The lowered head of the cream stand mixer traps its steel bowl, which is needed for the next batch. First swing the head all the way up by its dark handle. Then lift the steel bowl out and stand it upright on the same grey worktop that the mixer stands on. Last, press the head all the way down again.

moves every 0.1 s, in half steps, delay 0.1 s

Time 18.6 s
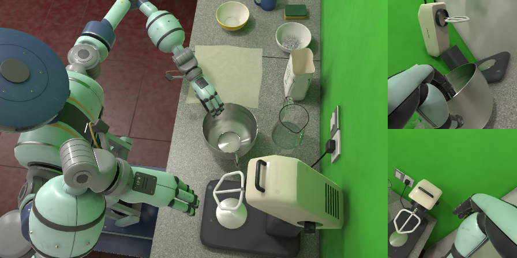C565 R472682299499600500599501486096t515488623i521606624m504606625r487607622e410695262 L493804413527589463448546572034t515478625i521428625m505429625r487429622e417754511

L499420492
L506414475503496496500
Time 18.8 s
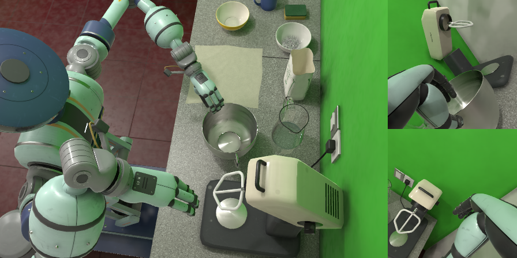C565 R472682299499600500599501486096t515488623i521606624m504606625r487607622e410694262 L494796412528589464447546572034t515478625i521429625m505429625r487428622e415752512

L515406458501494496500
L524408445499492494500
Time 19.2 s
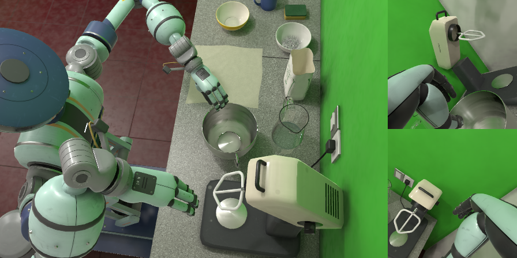C565 R472682299499600500599501486096t515488623i521606624m504606625r487607622e410694262 L498777403533588465446548569034t515478625i521429625m505429625r487428622e422749509

L533422426489486492500e593490443
L531424426487484494500e590492438
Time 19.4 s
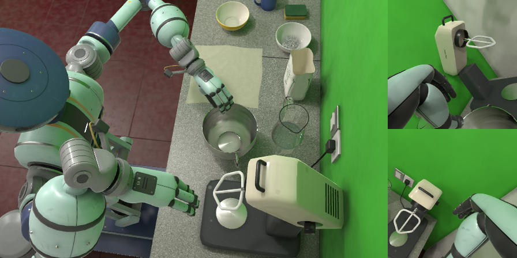C565 R472682299499600500599501486096t515488623i521606624m504606625r487607622e410694262 L502768396536586464444551565034t515478625i521429625m505429625r487428622e430748505

L531428424485484495500e587492432
L531426424483484495500
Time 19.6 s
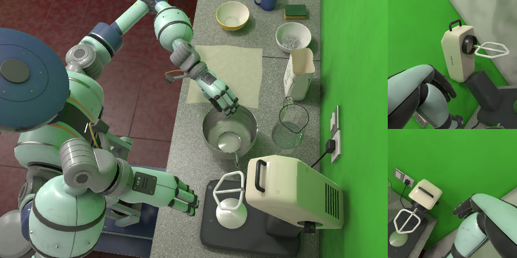C565 R472682299499600500599501486096t515488623i521606624m504606625r487607622e410695262 L506760387540583462441555559034t515478625i521429625m505429625r487428622e439747499

L531426424482484497500
L531426424484484501500
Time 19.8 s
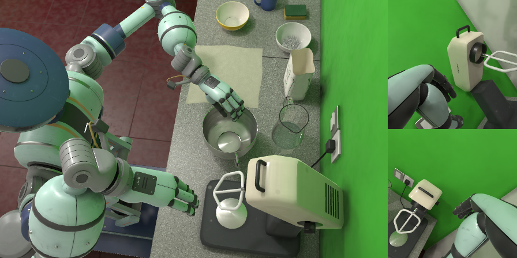C565 R472682299499600500599501486096t515488623i521606624m504606625r487607622e410694262 L510752379543580459438560552034t515478625i521429625m505429625r487428622e447745492

L530424422483484503500
L527422424483484505500
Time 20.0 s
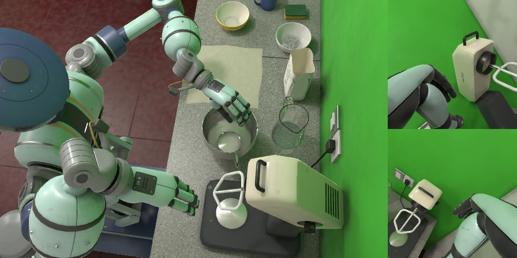C565 R472682299499600500599501486096t515488623i521606624m504606625r487607622e410694262 L514744371545578457435562544034t515478625i521429625m505429625r487428622e454743484

L525422423485484507500e553470402
L525422425485486507500e543462402
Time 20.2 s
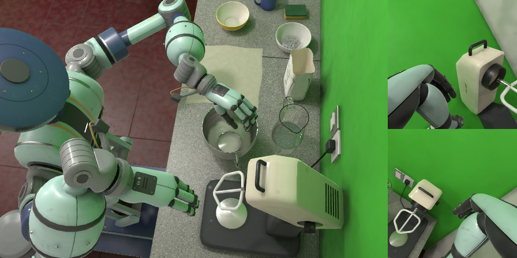C565 R472682299499600500599501486096t515488623i521606624m504606625r487607622e410694262 L517736362545577454431562536034t515478625i521429625m505429625r487428622e460741474

L523418425486486510500
L523416427488486512500
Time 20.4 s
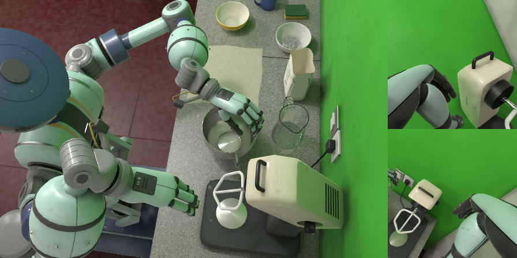C565 R472682299499600500599501486096t515488623i521606624m504606625r487607622e410695262 L520728354545576453427561530034t515478625i521429625m505429625r487428622e465736464

L520416428487486514500
L517424434490488512500
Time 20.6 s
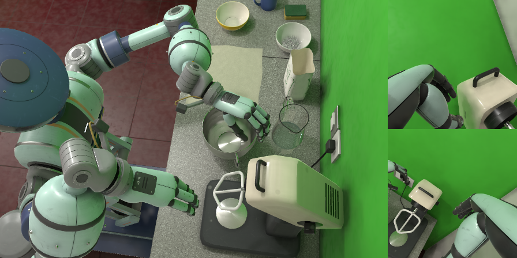C565 R472682299499600500599501486096t515488623i521606624m504606625r487607622e410694262 L522719346543576452422558523034t515478625i521429625m505429625r487428622e467730454

L514430442490488510500
L509446457492490509500e498468427
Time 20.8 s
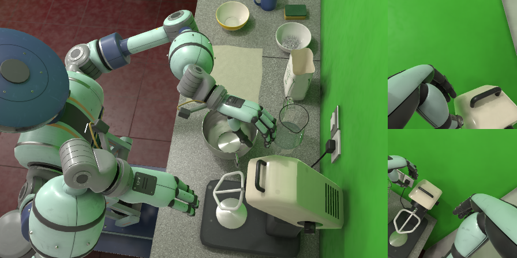C565 R472682299499600500599501486096t515488623i521606624m504606625r487607622e410694262 L524711339541577451418555518034t515478625i521429625m505429625r487428622e468725443

L507462473495494507500
L502478486
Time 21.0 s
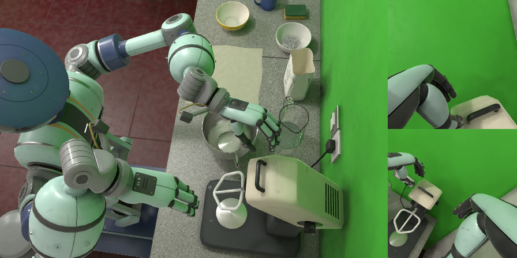C565 R472682299499600500599501486096t515488623i521606624m504606625r487607622e410694262 L526706334540577450416552513034t515478625i521429625m505429625r487428622e468720436

hold
hold
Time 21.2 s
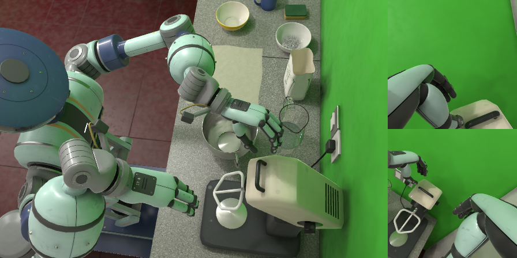C565 R472682299499600500599501486096t515488623i521606624m504606625r487607622e410694262 L526704333539577450415552513034t515478625i521429625m505429625r487428622e467718433

hold
hold
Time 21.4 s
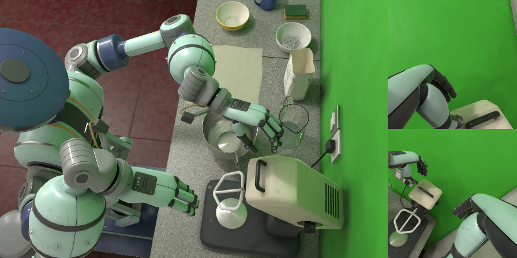C565 R472682299499600500599501486096t515488623i521606624m504606625r487607622e410694262 L526704333540577450415552513034t515478625i521429625m505429625r487428622e467718433

hold
L494500501
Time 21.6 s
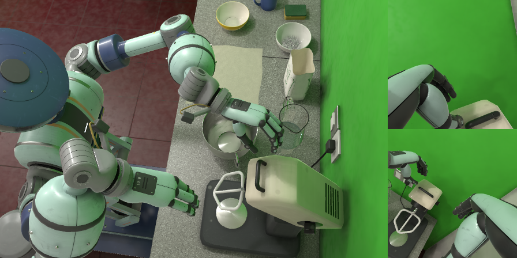C565 R472682299499600500599501486096t515488623i521606624m504606625r487607622e410694262 L526704333540577450415552513034t515478625i521429625m505429625r487428622e467718433

hold
hold
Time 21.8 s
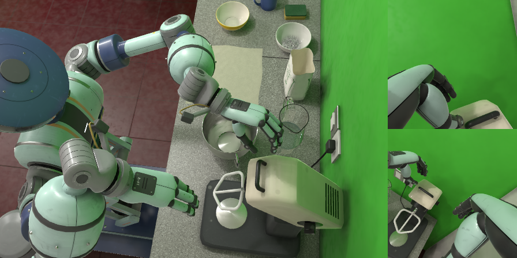C565 R472682299499600500599501486096t515488623i521606624m504606625r487607622e410694262 L526704333540577450415552513034t515478625i521429625m505429625r487428622e467718433

L489504492t500497500m499500500r500501500
L481510479t500494500i500504500m499504500r500505500
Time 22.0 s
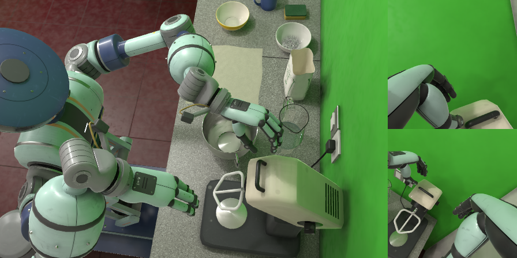C565 R472682299499600500599501486096t515488623i521606624m504606625r487607622e410694262 L526704334540577450415552513034t515478625i521429625m505429625r487428622e467718433

L475516465
L473520459500498502500t500498499i501500500m500499500r500503500
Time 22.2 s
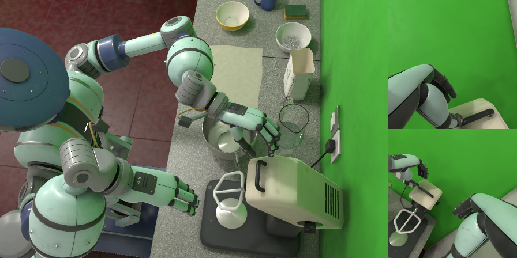C565 R472682299499600500599501486096t515488623i521606624m504606625r487607622e410694262 L524706331540577450416552513028t515474625i521431625m504431625r487431622e467719432

L478522460t501490498i500504499m500502500
L487522467t501500500i500501500m500501500
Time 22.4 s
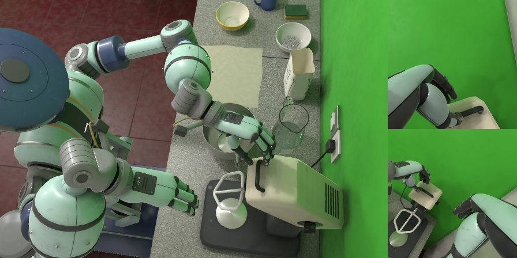C565 R472682299499600500599501486096t515488623i521606624m504606625r487607622e410694262 L522708326539577450415551512027t515473624i521431625m504431625r487433622e467719429

L498524477t500496499i500503500
L503524482t501487496i500508498m500504499r500505500
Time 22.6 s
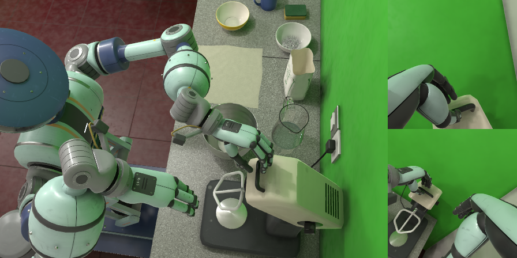C565 R472682299499600500599501486096t515488623i521606624m504606625r487607622e410694262 L521711323540577450415551512021t516469624i521434625m504433625r487433622e468720426

L507522485t499500500i500501500m500502500r500503500e503516480
L506518487t499501502i500502501m500504501r500505500
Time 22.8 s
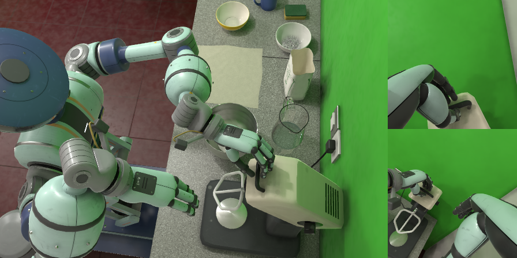C565 R472682299499600500599501486096t515488623i521606624m504606625r487607622e410694262 L522714321539577450415551512012t516463622i521438624m504435625r487435622e468722424

L503510492t499508502i500500501m500503501r500505500
L498504498t500505501i500503500m500505500r500505500
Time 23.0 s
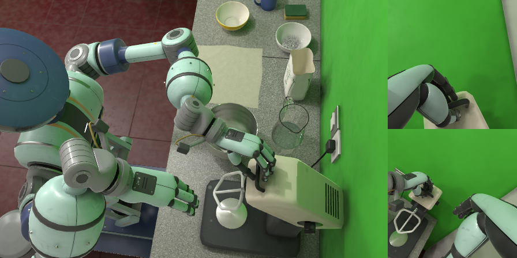C565 R472682299499600500599501486096t515488623i521606624m504606625r487607622e410694262 L523715320540577450415551512016t515467624i521437625m504436625r487438621e468722423

Li500505500m500506500r500504500
Lm500505500r500504500
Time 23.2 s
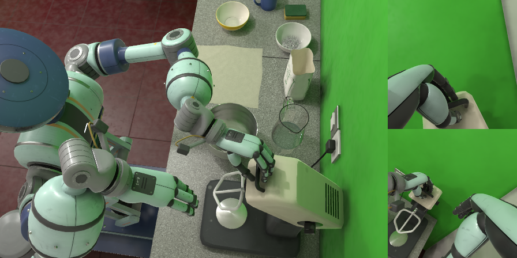C565 R472682299499600500599501486096t515488623i521606624m504606625r487607622e410694262 L523715319540577450415552512017t515471624i521439625m504439625r487442621e468722423

Li500504500m500505500r500504500
Li500505500m500506500r500504501
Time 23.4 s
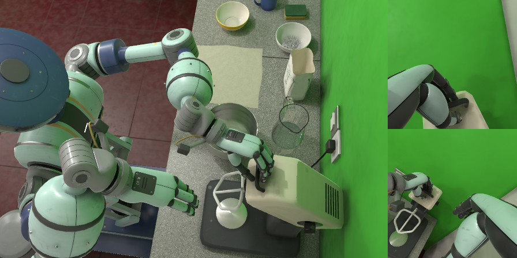C565 R472682299499600500599501486096t515488623i521606624m504606625r487607622e410694262 L523716320540577450415551512014t515472624i521442625m504443626r488445621e468722423

Li500505500m500506500r500503501
Lt501492499i500504499m500502499r500503501
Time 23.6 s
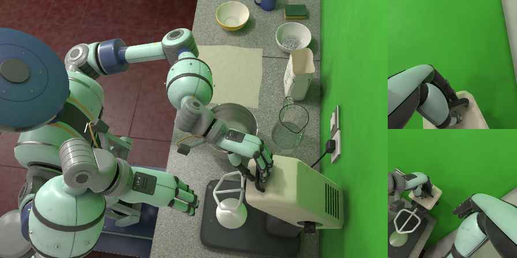C565 R472682299499600500599501486096t515488623i521606624m504606625r487607622e410694262 L523716320540577450415551512012t515472624i521443626m504446626r488447621e468722423

Lt502475492i499512494m501504496
Lt505462482i498521489m501508494
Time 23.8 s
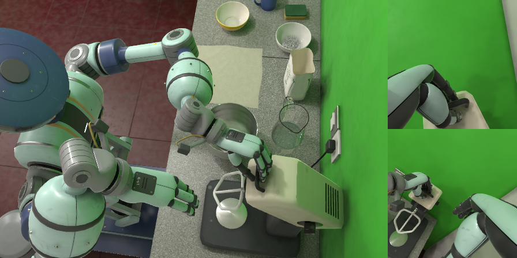C565 R472682299499600500599501486096t515488623i521606624m504606625r487607622e410694262 L523716320540577450415551512006t515467624i521444626m504448625r488450622e468722423

L494502499t505463478i498524487m501510494
L483506503499500496500t505466480m500506497
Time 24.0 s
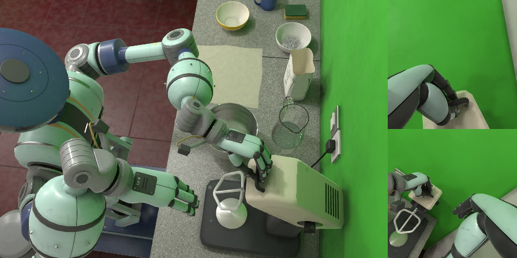C565 R472682299499600500599501486096t515488623i521606624m504606625r487607622e410694262 L524716320540577451415551512000t516460622i522446625m504452621r488452620e468722423

L467516504497502491500t505466480i497526486m500506498r499499501
L446532507496502485500t505468482i497529485m501508497r499500502
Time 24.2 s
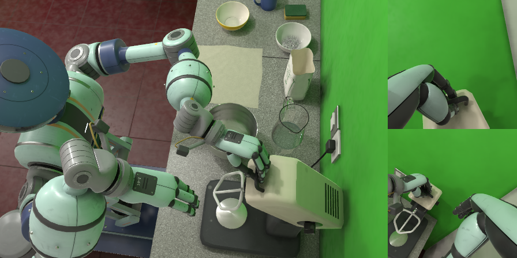C565 R472682299499600500599501486096t515488623i521606624m504606625r487607622e410694262 L522717320542576451416553511000t516457621i522444625m504453621r488453620e468723424

L425548510497502479500i497532483r500502499
L415564512496502477500i498534483m502507497r501503499e512548524
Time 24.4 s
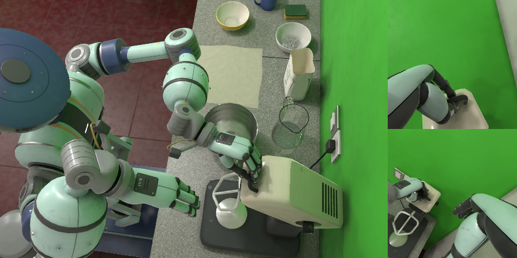C565 R473682298499600500599501486096t515488623i521606624m504606625r487607622e410694262 L517721320546573450420559511000t516456621i521444625m503456621r488454620e469725426

L417570512494502475500t505468481e512556524
L421574513494502475500t505467481i497532483m501506498r500501500e511560518
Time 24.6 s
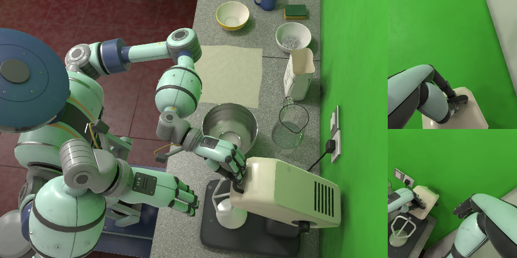C565 R472682299499600500599501486096t515488623i521606624m504606625r487607622e410694262 L509728321553568449425566511000t516456621i521446626m504458621r489455619e470729429

L425578512494500475500e509562506
L431582511495500473500t505467480i497533482m501506497e508566501
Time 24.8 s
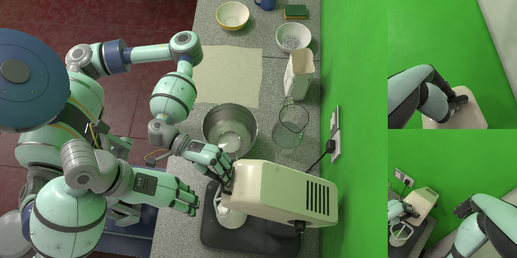C565 R473682298499600500599501486096t515488623i521606624m504606625r487607622e410694262 L502736322559562448432573510000t516456621i521446626m505458622r489455619e471734431

L437586510496502473500t505466479m500507496e506568501
L444588509496502475500e505570497
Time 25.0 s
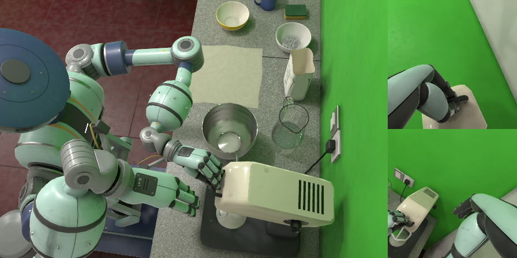C565 R472682298499600500599501486096t515488623i521606624m504606625r487607622e410694262 L496745323565554447440580509000t516456622i521447626m505458622r489455619e472740430

L452586510496500477500e501570496
L462570508495500481500e499556496
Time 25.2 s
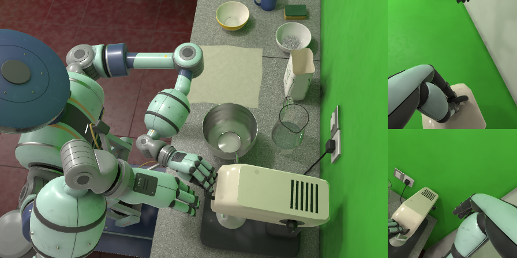C565 R472682298499600500599501486096t515488623i521606624m504606625r487607622e410695263 L492755324570548446448585508000t516457622i521447626m505459622r488454619e472747429

L470554507496500485500
L477536506498502489500
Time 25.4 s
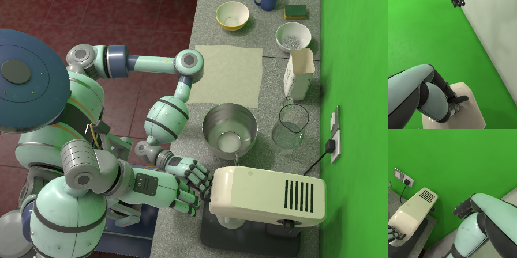C565 R473682298499600500599501486096t515488623i521606624m504606625r487607622e410694263 L490762324573542446454588506000t516457622i521447626m505459622r488454620e472752428

L481524505499502494500m501506495r500501500
L485514506499500496500
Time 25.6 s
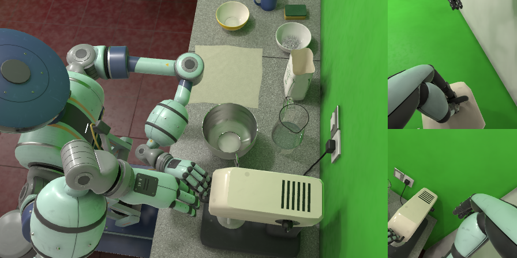C565 R473682298499600500599501486096t515488623i521606624m504606625r487607622e410694262 L489766324574539446457590507000t516457622i521447626m505459622r488454620e472756427

L485512506499500496500
L485512506499502496500
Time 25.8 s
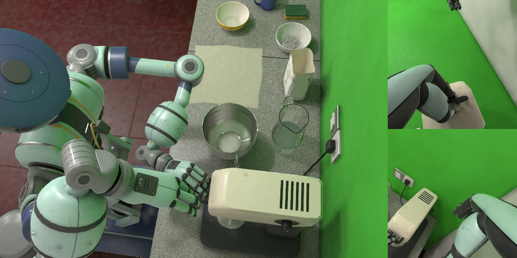C565 R473682298499600500599501486096t515488623i521606624m504606625r487607622e410694262 L488768324575538446458591506000t516457622i521447626m505460621r488454620e472758427

L485510506499502496500t506464478i497533481m501505497
L487508506
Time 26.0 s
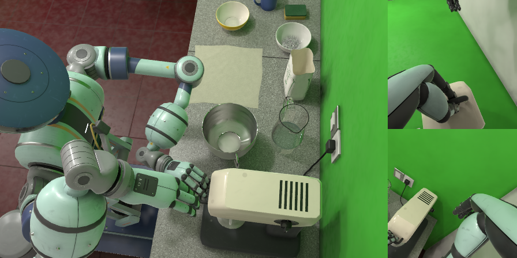C565 R473682298499600500599501486096t515488623i521606624m504606625r487607622e410694262 L488769324576536445460592506000t516457622i521447626m504459621r488454620e472759426

hold
Lt505466479i497534480
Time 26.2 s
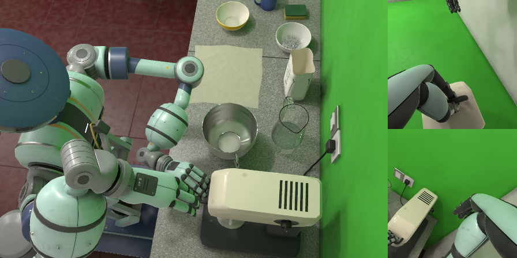C565 R472682298499600500599501486096t515488623i521606624m504606625r487607622e410694262 L488769324576535445461592506000t516456622i521446626m504459621r488453620e471760426

L487506504t506464477i497531484r500503499
Lt504469482i498527487e501502508
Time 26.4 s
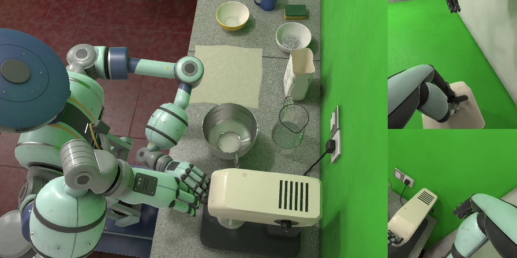C565 R472682298499600500599501486096t515488623i521606624m504606625r487607622e410694262 L488769324576536446461592506000t516456622i521446626m504459622r488453620e471760426

L487504504t502486494i499512496m500502499r500501499
L487500506499500504500t500501500i500501500m500501500r500501500
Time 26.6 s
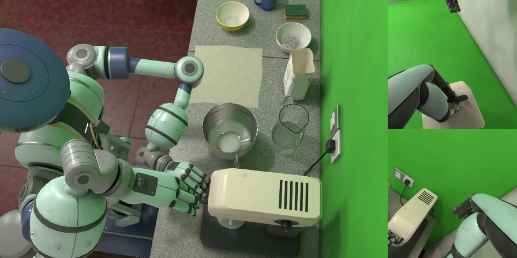C565 R473682299499600500599501486096t515488623i521606624m504606625r487607622e410695262 L488769324576536445461592506000t516456622i521445627m504458622r488453620e472759426

L485496506m500500499r500499500
L487494504t500501500i500502499m501500499
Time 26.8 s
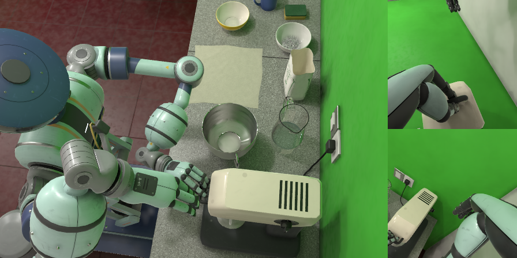C565 R473682298499600500599501486096t515488623i521606624m504606625r487607622e410695262 L487769324575537446460591506000t516457622i521442628m504457623r488451621e472759426

L487494504t500501500i499502499m500500499r500500499
L487494504t500502500i499501499m500498500r500499499
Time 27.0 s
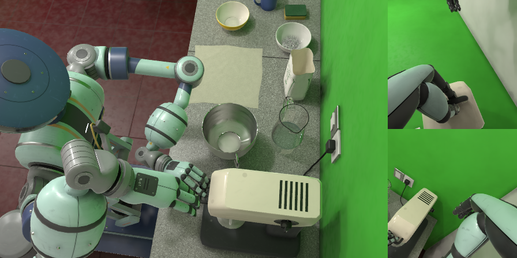C565 R473682299499600500599501486096t515488623i521606624m504606625r487607622e410695262 L487769324575537445459591506000t516458623i521441628m504457622r488451621e472759426

Lt499506500i499494499m500492501r500494500
Lt499512500i500490497m500481502r500487501
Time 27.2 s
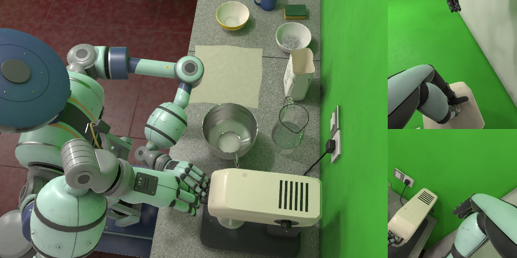C565 R473682299499600500599501486096t515488623i521606624m504606625r487607622e410694262 L487769325575537445459591506000t516460623i521441628m504454623r488450620e472759426

L484492509t499517501i501488495m501481501r500481501
L477488514t500515502i501490498m501480499e502492513
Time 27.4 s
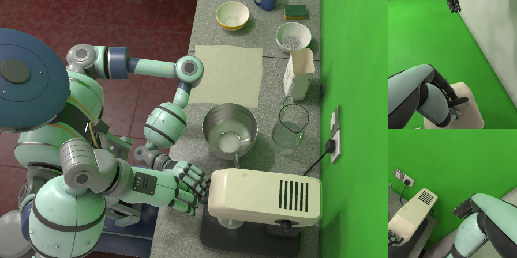C565 R472682299499600500599501486096t515488623i521606624m504606625r487607622e410694262 L486769325575537445459591506014t515467623i520435626m504442624r488441621e472759426

L469488517t500512501i500493500m501486500r500488500
L462488518t500510500i500494501m500489501r499491500
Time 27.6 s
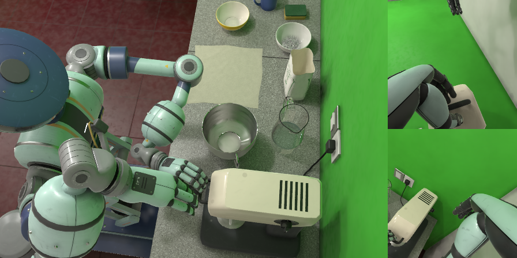C565 R472682299499600500599501486096t515488623i521606624m504606625r487607622e410694262 L483767327575537445459591506033t515477624i521428624m504430624r488431621e472759427

L450490520t500510500i500493501m499492502r499491500e498524512
L439490522t500506500e492550511
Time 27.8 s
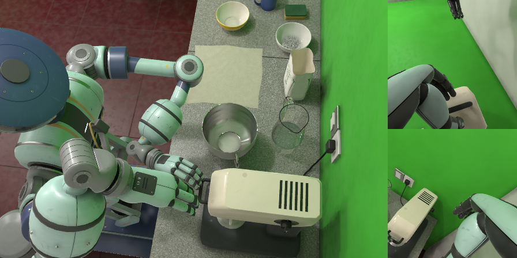C565 R472682299499600500599501486096t515488623i521606624m504606625r487607622e410695262 L479766329575537445459591506044t515483624i521425625m504424625r488425621e472759427

L433492521t500502500m500498500r500497500e488568510
L433492521t500499500e483572505
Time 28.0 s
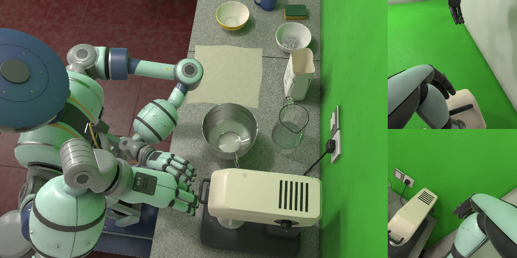C565 R472682299499600500599501486096t515488623i521606624m504606625r487607622e410695262 L473766331575537445459591506052t515487624i521421625m504421626r487421621e471763427

L444494517e483566507
L462496510t500499500e484554511
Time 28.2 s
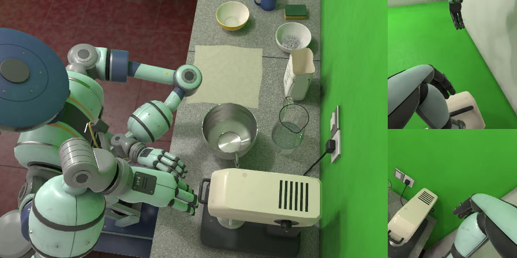C565 R472682299499600500599501486096t515488623i521606624m504606625r487607622e410694262 L466765334575537445459591506051t515487624i521421625m504421625r487421621e469771426

L477498504e489532514
hold
